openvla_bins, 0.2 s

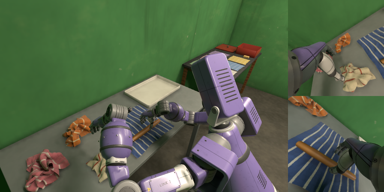R 17 191 1135, -4 83 56, -74 -40 54, 55, tips 15 12 124, 21 82 125, 4 82 125, -13 83 122. L -194 186 836, -5 83 56, 82 35 -45, 86, tips 15 2 125, 21 -98 126, 4 -101 125, -12 -99 122. Base. Camera 1702, 5 -83 -56

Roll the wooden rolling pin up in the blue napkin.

137 126 130 128 128 128 140 128 129 128 128 127 128 128 127 128 128 127 128 142 138 141 128 131 129 216 128 126 128 128 130 127 128 131 128 128 131 128 128 128 128
